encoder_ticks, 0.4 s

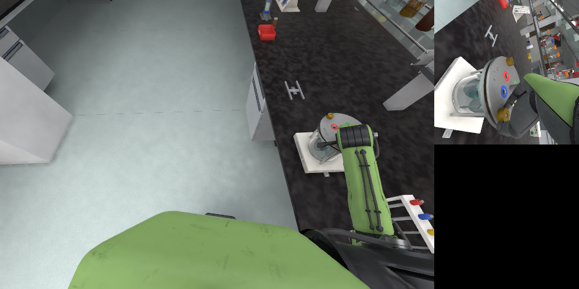R joints 6 37 108 -82 6, 487 -452 1031, -10 -54 -84, 98 -19 0, 15, tips 15 24 124, 15 64 126, 6 44 74, -10 40 66. Torso joints 851. Base. Camera 116 9 1589, 48 6 -87, 13 -99 0
2117,2470,3271,1119,2121,15,15,24,124,15,64,126,6,44,74,-10,40,66,851,0,0,2048

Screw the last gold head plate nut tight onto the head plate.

2181,2456,3223,1015,2296,0,15,34,122,16,54,122,6,44,71,-10,40,63,851,0,0,2048
